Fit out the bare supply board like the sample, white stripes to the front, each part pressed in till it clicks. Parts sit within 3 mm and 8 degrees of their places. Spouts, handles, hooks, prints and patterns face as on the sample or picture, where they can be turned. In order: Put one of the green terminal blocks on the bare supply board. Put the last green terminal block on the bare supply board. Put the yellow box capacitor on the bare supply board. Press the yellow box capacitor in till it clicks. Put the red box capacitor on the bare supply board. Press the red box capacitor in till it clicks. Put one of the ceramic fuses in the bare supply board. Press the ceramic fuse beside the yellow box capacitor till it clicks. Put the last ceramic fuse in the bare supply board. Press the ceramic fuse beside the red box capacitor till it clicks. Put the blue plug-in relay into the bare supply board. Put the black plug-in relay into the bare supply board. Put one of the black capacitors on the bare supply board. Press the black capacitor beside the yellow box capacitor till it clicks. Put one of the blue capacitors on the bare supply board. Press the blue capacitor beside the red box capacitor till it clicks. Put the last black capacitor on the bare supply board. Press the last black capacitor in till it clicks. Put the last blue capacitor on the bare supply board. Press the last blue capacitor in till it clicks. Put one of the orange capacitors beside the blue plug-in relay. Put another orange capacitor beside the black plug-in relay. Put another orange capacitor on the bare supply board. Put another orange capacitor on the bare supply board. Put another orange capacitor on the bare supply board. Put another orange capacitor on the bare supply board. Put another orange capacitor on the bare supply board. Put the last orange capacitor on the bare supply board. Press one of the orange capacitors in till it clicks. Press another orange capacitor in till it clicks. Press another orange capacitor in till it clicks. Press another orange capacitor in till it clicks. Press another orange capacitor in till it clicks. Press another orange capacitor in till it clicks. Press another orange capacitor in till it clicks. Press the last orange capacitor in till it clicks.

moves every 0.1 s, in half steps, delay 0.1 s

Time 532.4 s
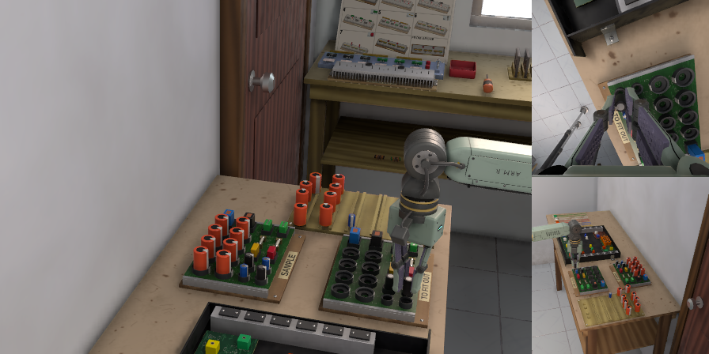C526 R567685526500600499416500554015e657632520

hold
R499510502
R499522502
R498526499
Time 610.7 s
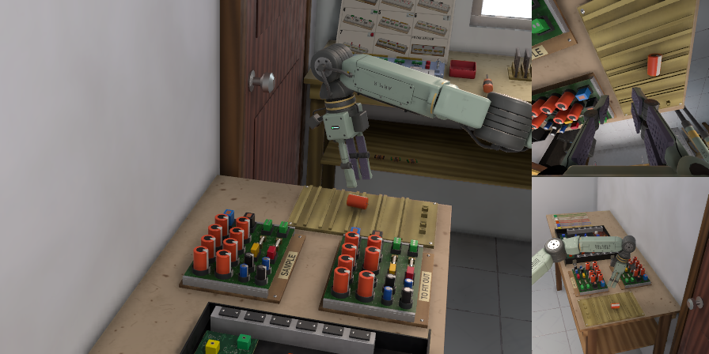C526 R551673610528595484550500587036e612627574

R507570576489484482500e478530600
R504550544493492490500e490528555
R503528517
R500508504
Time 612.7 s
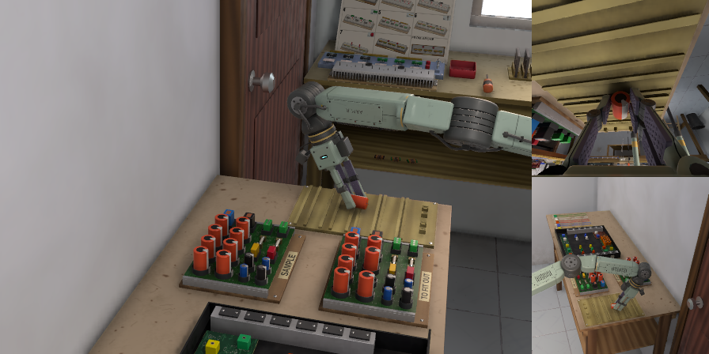C526 R553696627545587480540500592027e605637596

hold
hold
hold
hold
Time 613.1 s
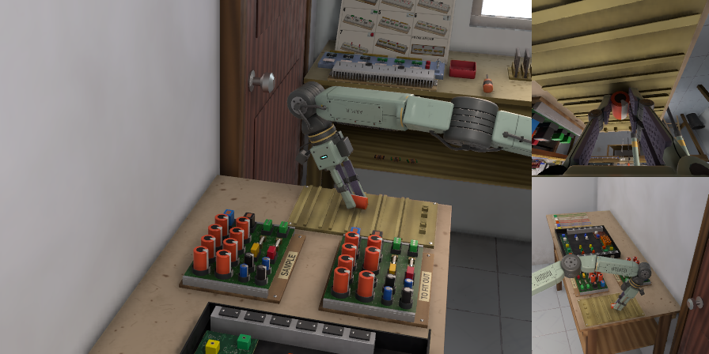C526 R553696627545587480540500592026e605637596

R500496500502498501500
R499480502504492506500
R497462503505482513500
R493460506508466530500
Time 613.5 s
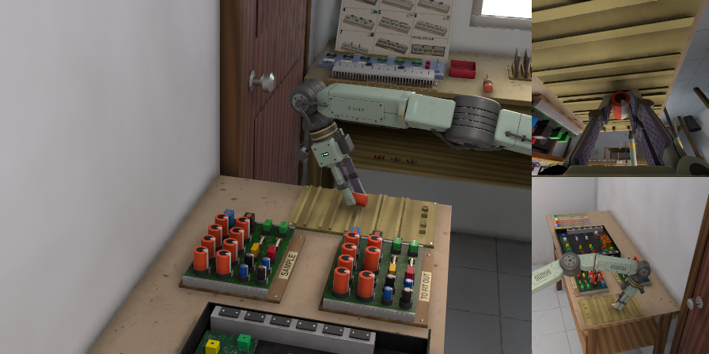C526 R553693627542589484536500593026e605635595

R489470510510450544500
R489482510508444550500e543446398
R489494510504442553500e536478402
R489498510497442554500e527500418
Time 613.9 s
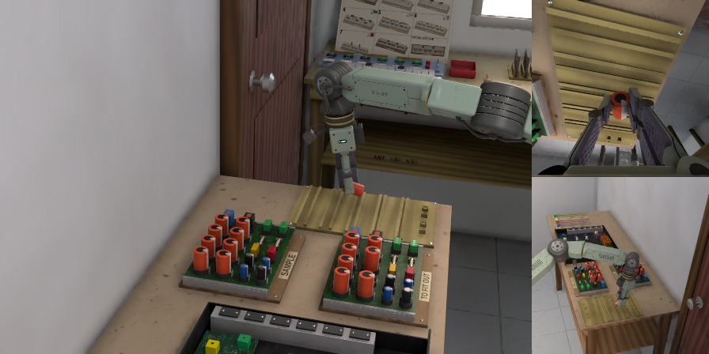C526 R550688629514599498500502600026e612623578

R487498509492442551500e514516445
R487498509485442551500e500522476
R488500508480440548500e486532502
R489498506475442546500e479518536
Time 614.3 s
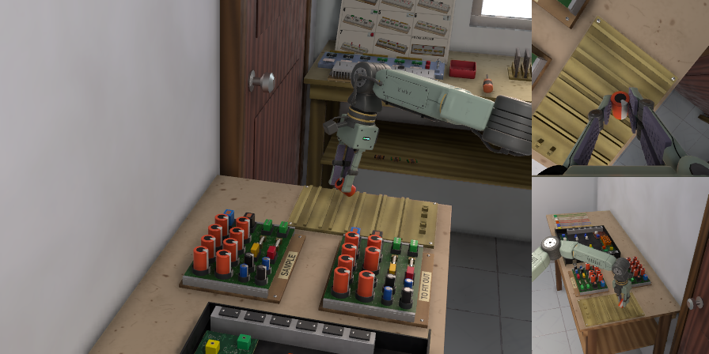C526 R548687631477597488458501591026e616625565

R490498507469440543500e477496569
R491498505462442540500
R491498505459442536500
R491498505455440530500e478506638
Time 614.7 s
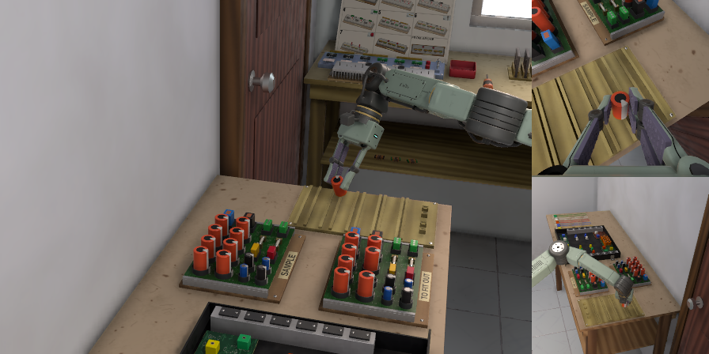C526 R546687632461580453423501564026e611626578

R494498504452442526500e481524646
R496502505458452520500
R498510504467462514500e499534607
R499508502482478505500e505514566
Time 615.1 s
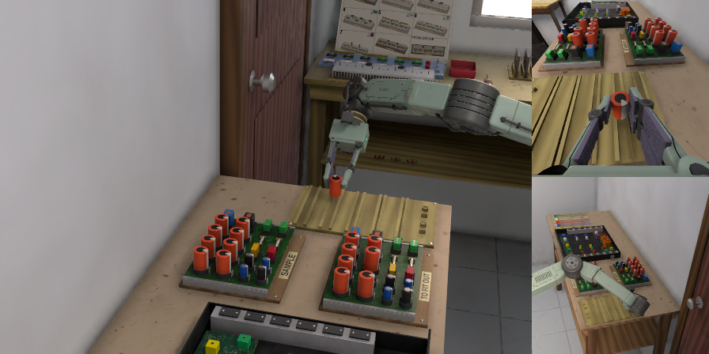C526 R544688633475554420405500530026e607631606

hold
R501498498500500500500
hold
R500502500
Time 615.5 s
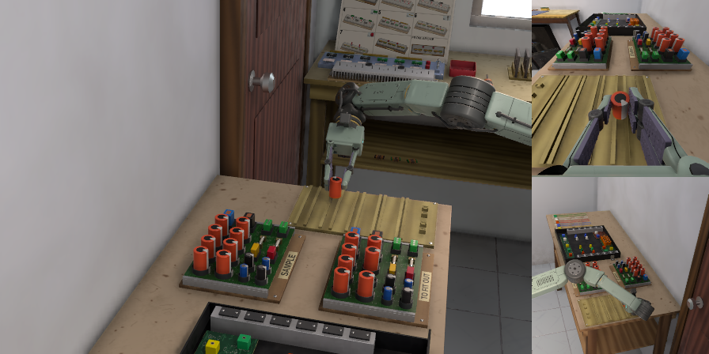C526 R544688633479549416403500524026e607633614

R500508500
R501516498
R501516498
R501514498
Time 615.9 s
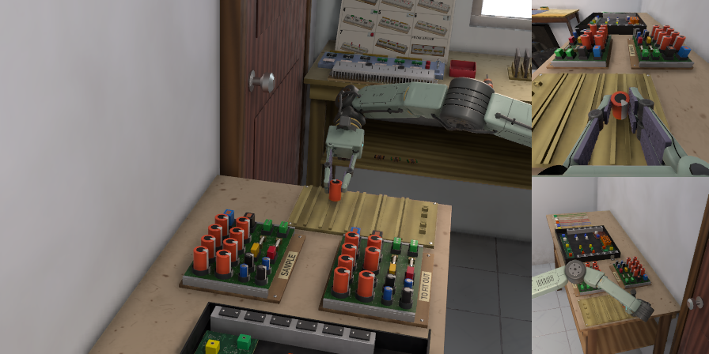C526 R544690633479549416403500524026e607634614

R500510500
R500506500
R500502500
hold
hold
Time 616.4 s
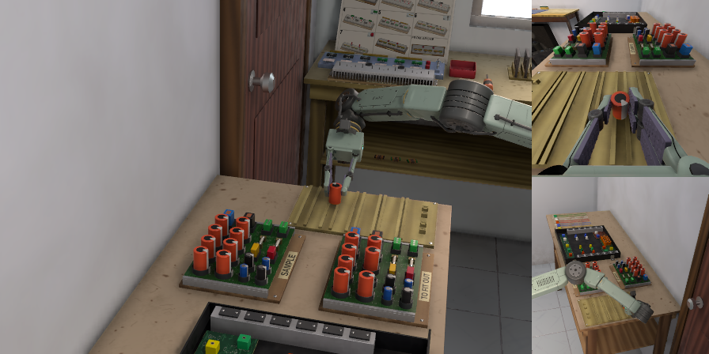C526 R544692633479549415403500524026e607635614

R500504500500500500510
hold
hold
hold
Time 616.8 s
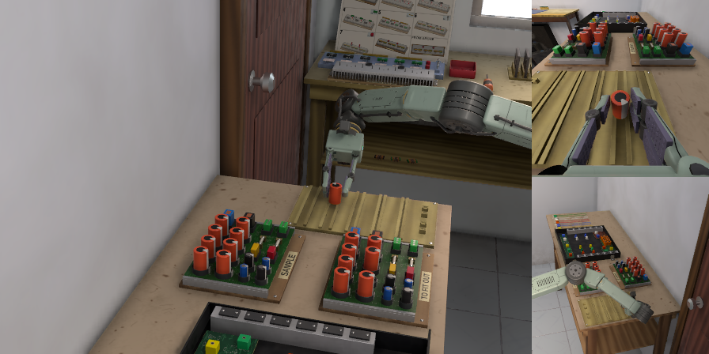C526 R544693633479549415403500524036e607635614

R499492502
R500480504
R501468507
R502460510e511474510
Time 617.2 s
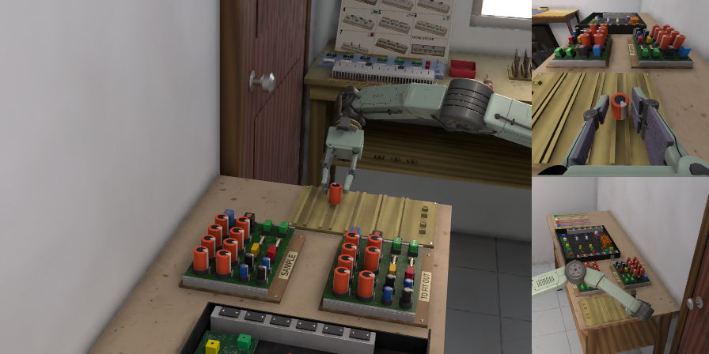C526 R544690634479549415403500524036e607634615

R502460510e512472512
R503466508e510476511
R502478505
hold
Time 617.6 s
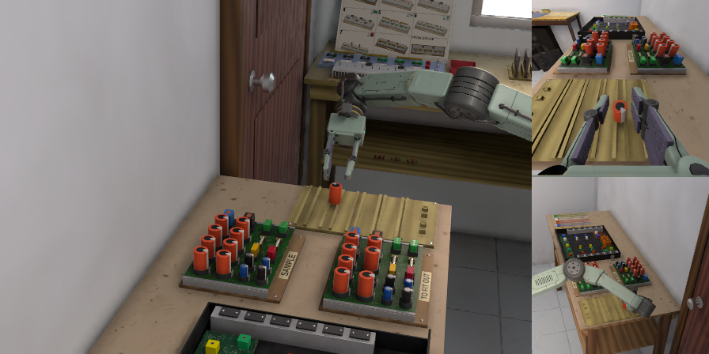C526 R545682636479549416403500524036e609629617

hold
hold
R500488500502500501500
R499480497505502498500
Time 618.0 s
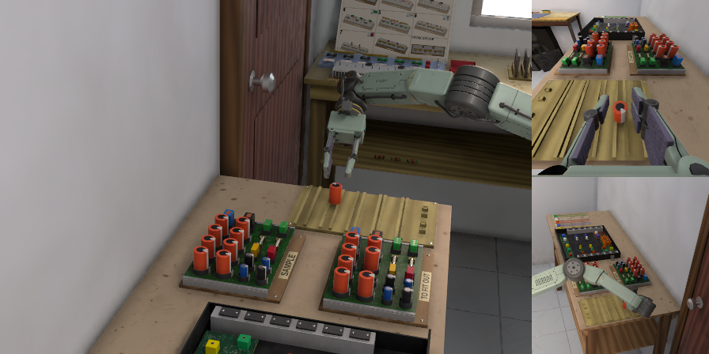C526 R545681636479549416403500524036e609628617

R498484495519508493500
R496498494534516489500
R497502492543520487500
R499502493547522484500
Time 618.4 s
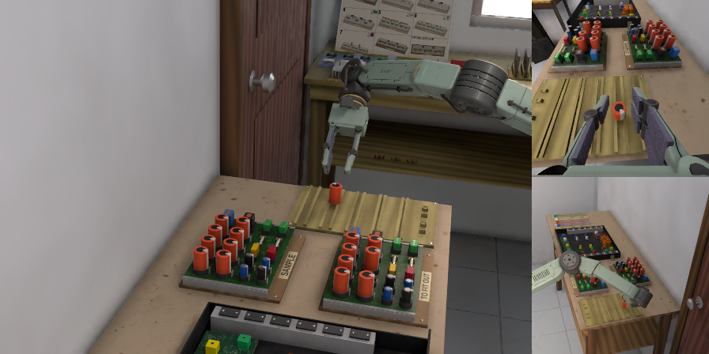C526 R544679635475564428405500532036e610623609

R499502493547524480500e506488401
R497502492548524478500e501510402
R495504491547522475500
R497506492546524473500
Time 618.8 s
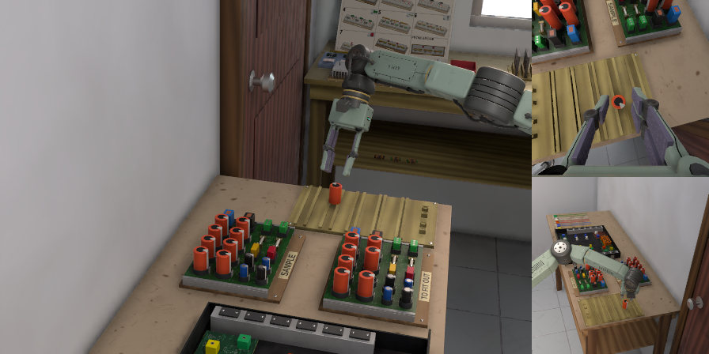C526 R544679633477588459413500548036e612620588

R499510493544524472500
R500514491540522470500
R499514493534520474500
R498512495525516479500
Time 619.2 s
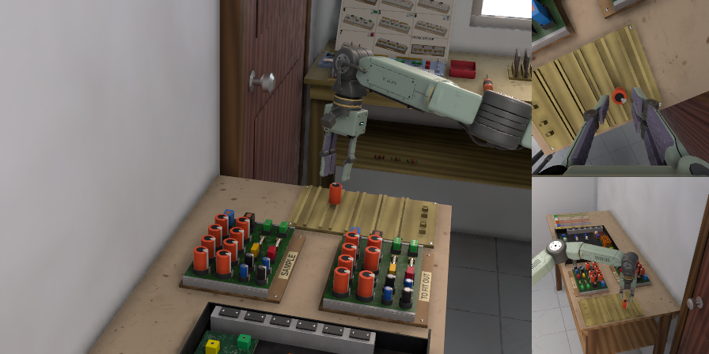C526 R544681632493599491422500563036e612626574

R499506497514508489500
hold
R502500501
hold
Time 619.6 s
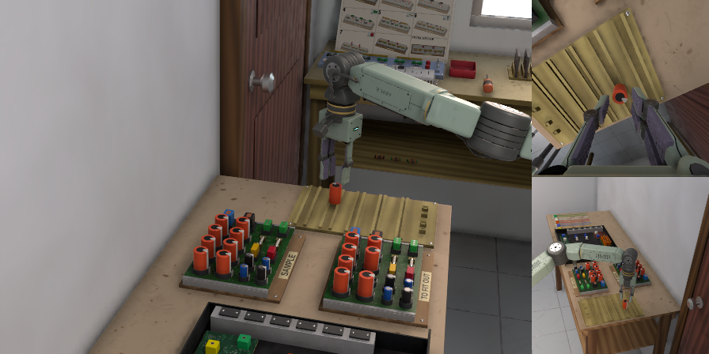C526 R544683631500600500426500567036e611631571

R500502500
R500508500
R502516501
R502526501
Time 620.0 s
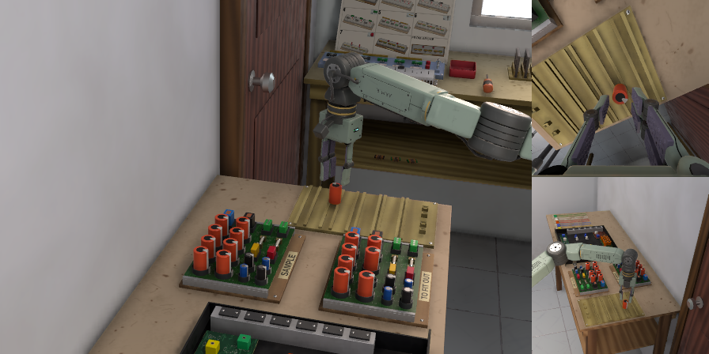C526 R544684631499600500426500567036e611631571

R500532500
R500528500
R501520498
R501510498
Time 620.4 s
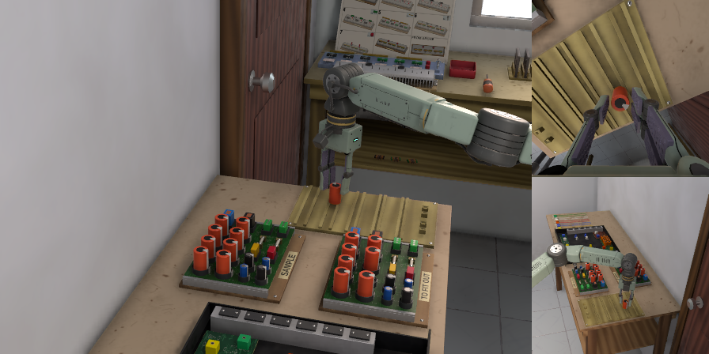C526 R544690631500600500426500567036e611634570

hold
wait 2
R500500500500500500464
hold
hold
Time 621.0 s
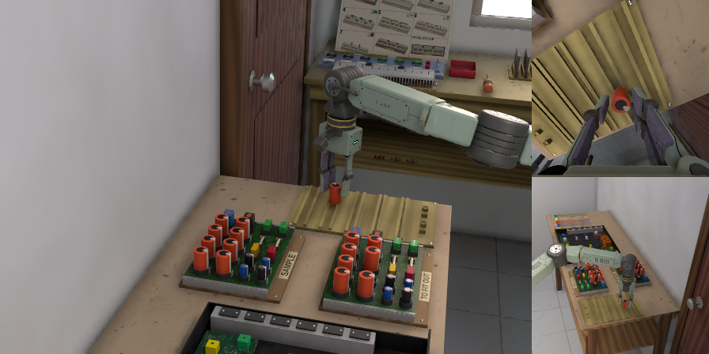C526 R544691631500600500426500567036e611634570

hold
hold
hold
hold
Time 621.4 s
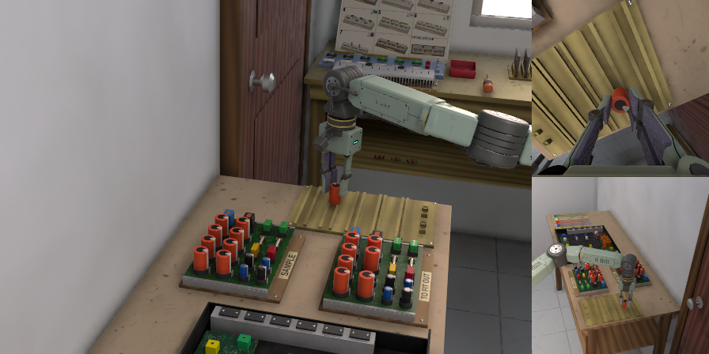C526 R544691631500600500426500567026e611634570

hold
R500488496500502500500
R501468487500508500500
R503444464500524500500
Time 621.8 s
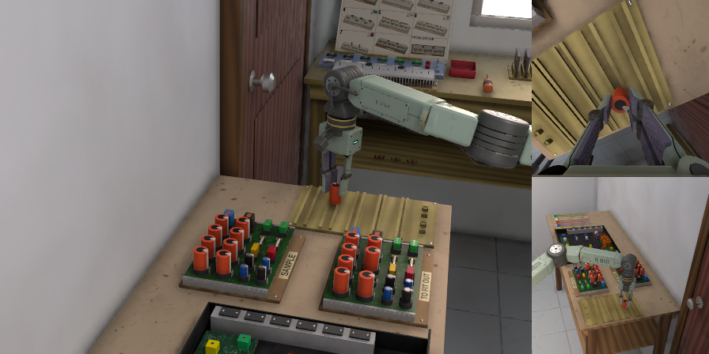C526 R544690631500600500426500567026e611634570

R506422430500548500500
R509422399501568498500
R511448382501580498500
R510476379498584499500
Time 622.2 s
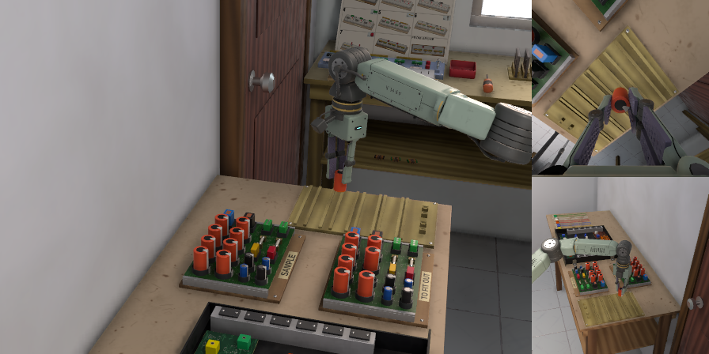C526 R545675617500600500452499588026e616628562

R511492377498584499500
R512498373500586500500
R511500375500586500500
R511502377497584501500
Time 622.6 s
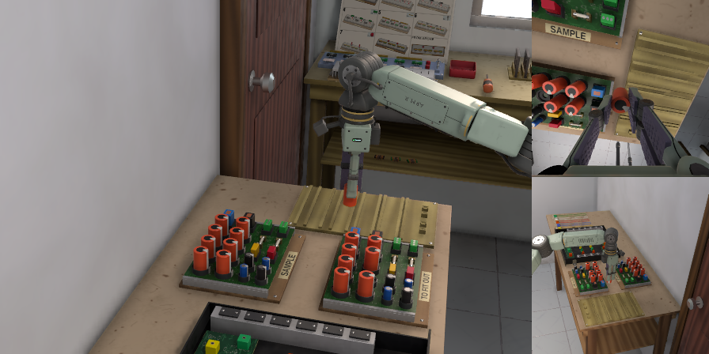C526 R548672590500600501513499599026e625630546

R511500377497584501500
R512500378500586500500
R512500378500586500500
R508508391498576499500e530502474
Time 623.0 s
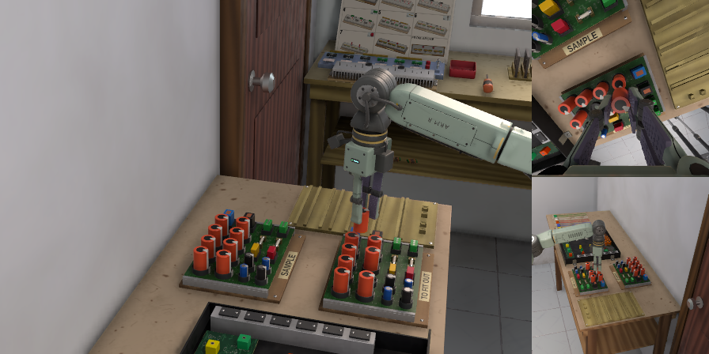C526 R550672563500600501570500572026e634633535

R507522417498558499500e524500480
R504534449500538500500
R501542478500518500500
R500536496
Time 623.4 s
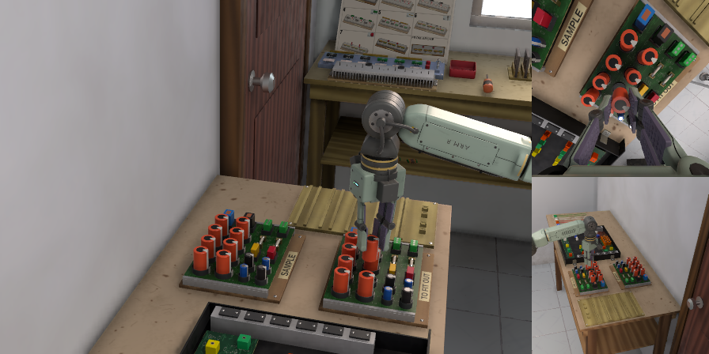C526 R552676544500600501594499535026e639635530

R500518500
hold
hold
hold
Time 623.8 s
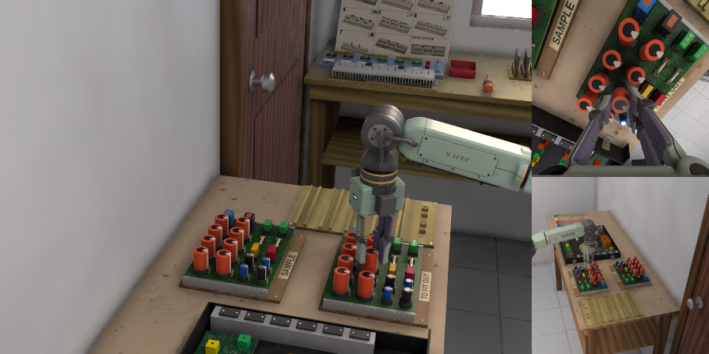C526 R552681543500600500595500532026e639637529

R500510500
R500522500
R501526498
R500524500
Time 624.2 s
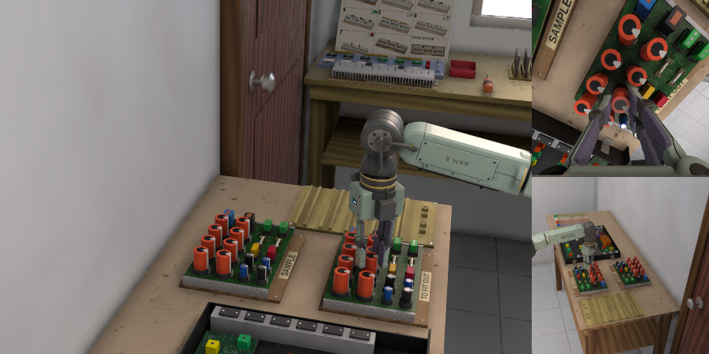C526 R552684543501600500595499533026e639639529

R500524500499502502500
R500524500
R500514500
R500506500
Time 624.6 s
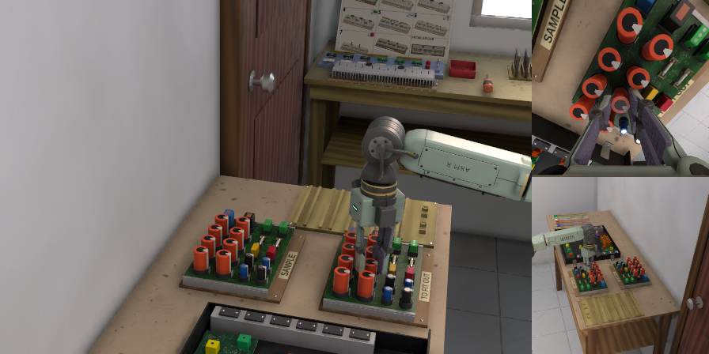C526 R552687543499600500595501532026e640640528

R500504500
hold
hold
R500504500501500498510
R500504500501500498508
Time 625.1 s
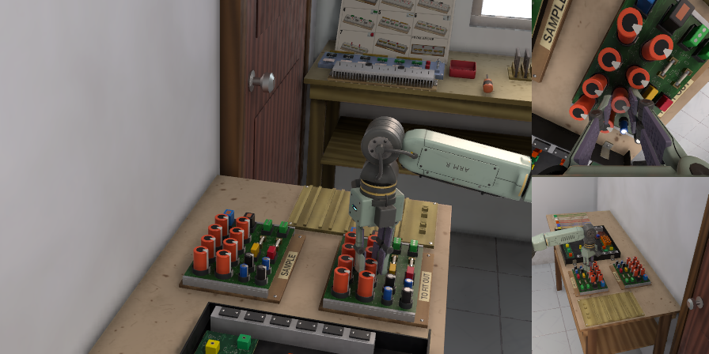C526 R552687543500600500595501532026e640640528

R500504500
hold
R500492500
R500480500
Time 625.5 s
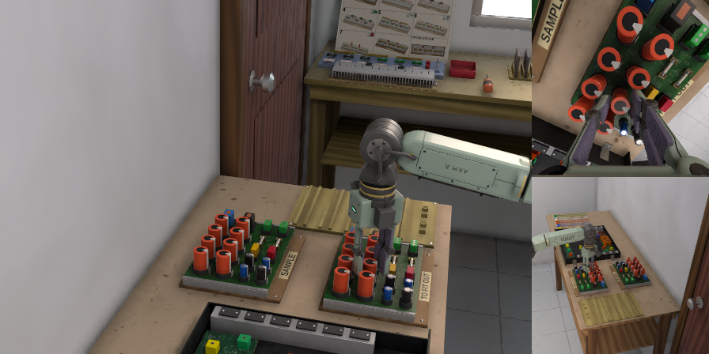C526 R552687543500600500595500532034e640641528

R500472500
R500474500
R500480500
hold
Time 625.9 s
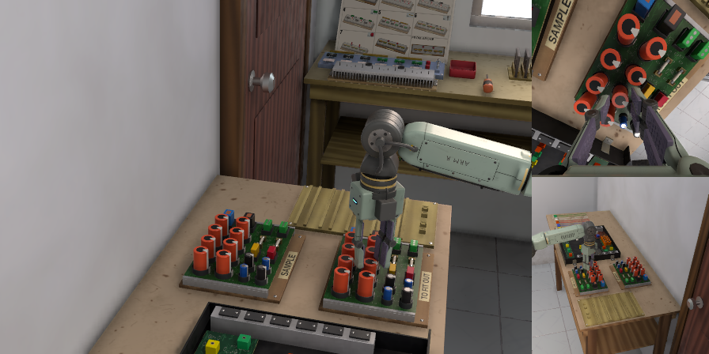C526 R552683543500600500595500532034e640638529

hold
hold
R500500500500500500466
hold
hold
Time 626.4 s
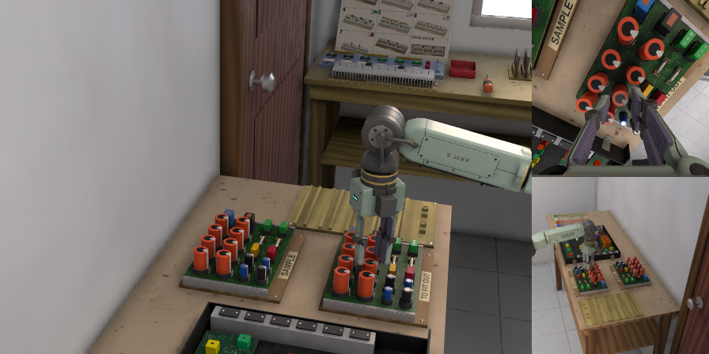C526 R552681543500600500595500532034e640638529

hold
hold
hold
hold
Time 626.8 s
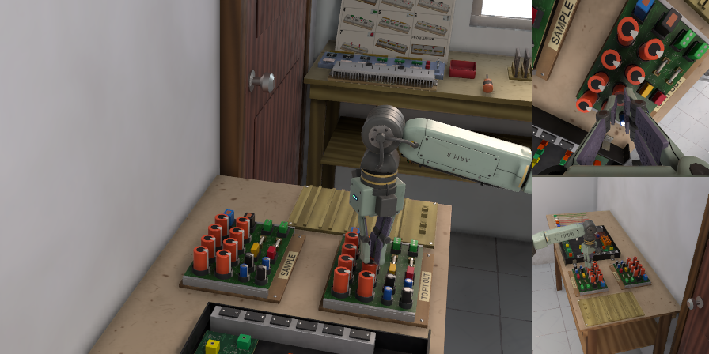C526 R552681543500600500595500532006e640638529

hold
R500508500
R499522502
R499532502
